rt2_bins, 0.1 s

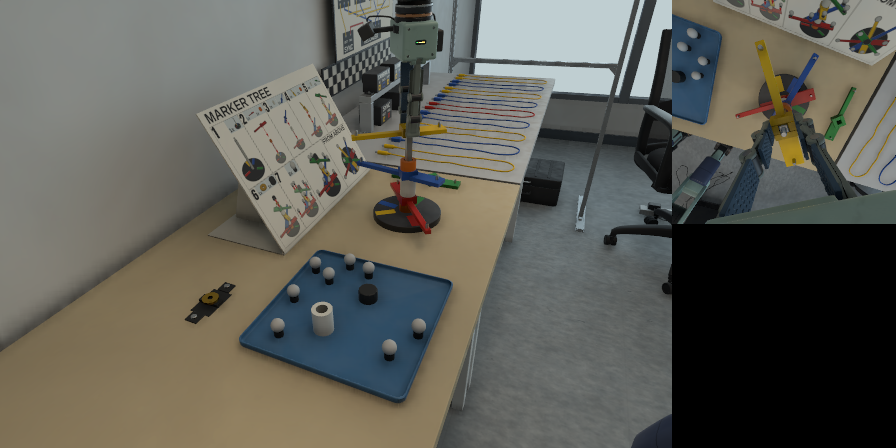R 601 -267 207, 1 0 -100, 71 -70 0, 32. Base. Camera 188 477 491, 54 -66 -51, -79 -61 -5

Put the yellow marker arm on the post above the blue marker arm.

0 128 128 118 128 128 128 217 128 128 128
